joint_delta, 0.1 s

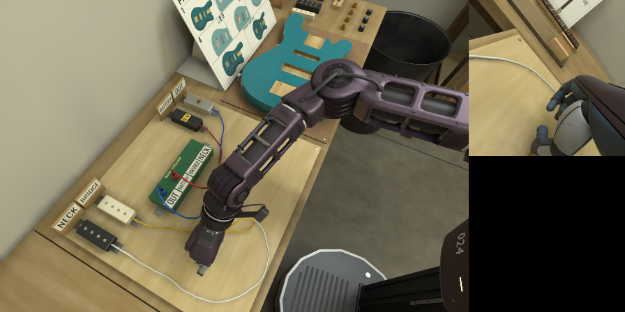R joints 83 15 -106 81 99 -36 -31, 507 99 24, 11 0 -99, 3 100 0, 12, tips 14 22 90, 15 57 92, 5 36 62, -9 33 56, -18 33 50. Torso joints 709. Base. Camera 414 196 656, 18 -48 -86, -93 -38 1

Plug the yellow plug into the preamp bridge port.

R548513437601302572692501t500499500i501500500m500500500r500500500l500500500
